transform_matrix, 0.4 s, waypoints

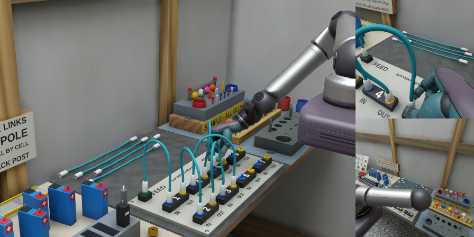R 446 2 80, -8 52 -85, 99 17 1, 4, tips 15 33 124, 15 59 126, 7 45 65, -10 42 57, -21 42 52. Base. Camera -197 1218 714, 51 -79 -35, -83 -55 3
matrix: -0.149 0.985 -0.084 0.446 0.834 0.171 0.524 0.002 0.531 0.008 -0.847 0.080; gripper: 0.004; thumb: 0.015 0.033 0.124; index: 0.015 0.059 0.126; middle: 0.007 0.045 0.065; ring: -0.010 0.042 0.057; little: -0.021 0.042 0.052
base: 0.000 0.000 0.000

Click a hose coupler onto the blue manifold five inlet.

matrix: -0.168 0.985 -0.051 0.443 0.894 0.173 0.413 0.003 0.416 0.024 -0.909 0.070; gripper: 0.000; thumb: 0.015 0.040 0.122; index: 0.017 0.051 0.124; middle: 0.006 0.045 0.065; little: -0.021 0.041 0.052
base: 0.001 0.000 0.000
